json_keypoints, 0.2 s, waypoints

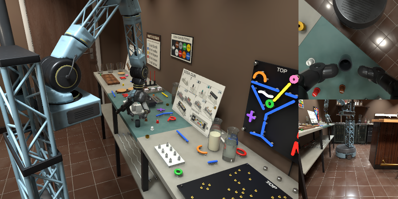R 490 44 962, -14 -5 -99, -31 95 0, 36, tips 0 -31 158, 30 124 157, 0 28 160, -30 124 157. Base. Camera -242 -886 1554, 62 69 -37, 74 -67 0
{"arm": {"points": [506.2, 49.1, 1080.7, 498.6, 17.1, 962.0, 481.3, 70.0, 961.9], "thumb": [0.0, -30.7, 157.8], "index": [30.3, 124.3, 157.4], "middle": [0.0, 28.3, 159.7], "ring": [-30.3, 124.3, 157.4]}, "base": [0.0, 0.0, 0.000]}

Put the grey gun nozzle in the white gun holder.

{"arm": {"points": [509.3, 46.6, 1067.6, 501.7, 14.3, 948.9, 484.3, 67.6, 948.8], "thumb": [0.0, -30.5, 157.9], "index": [30.3, 125.8, 156.5], "middle": [0.0, 28.6, 159.9], "ring": [-30.3, 125.8, 156.5]}}
